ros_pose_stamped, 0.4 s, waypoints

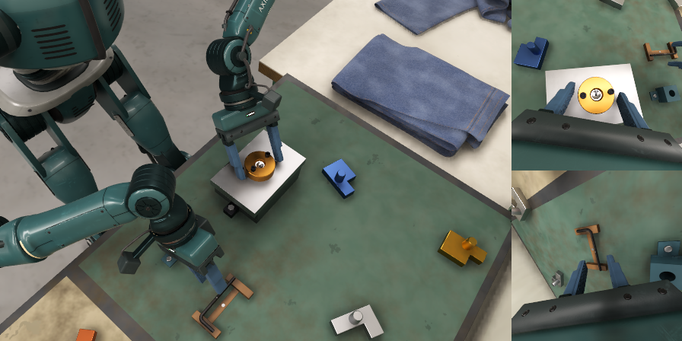R 579 -164 50, 50 0 -87, -87 0 -50, 36. L 505 59 78, 57 -20 -80, -34 -94 0, 75. Base. Camera 739 -323 746, -29 46 -84, 78 62 7
right_pose: {position: {x: 0.5794, y: -0.1638, z: 0.0502}, orientation: {x: -0.683, y: 0.683, z: -0.182, w: 0.184}}
right_gripper: {position: 0.0358}
left_pose: {position: {x: 0.5055, y: 0.0586, z: 0.0776}, orientation: {x: 0.934, y: -0.162, z: 0.314, w: 0.055}}
left_gripper: {position: 0.0753}
base: {forward: 0.0000, left: 0.0000, turn_left: 0.000}

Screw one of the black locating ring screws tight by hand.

right_pose: {position: {x: 0.5796, y: -0.1638, z: 0.0502}, orientation: {x: -0.683, y: 0.683, z: -0.182, w: 0.184}}
left_pose: {position: {x: 0.5053, y: 0.0595, z: 0.0941}, orientation: {x: 0.934, y: -0.156, z: 0.315, w: 0.057}}
left_gripper: {position: 0.0356}
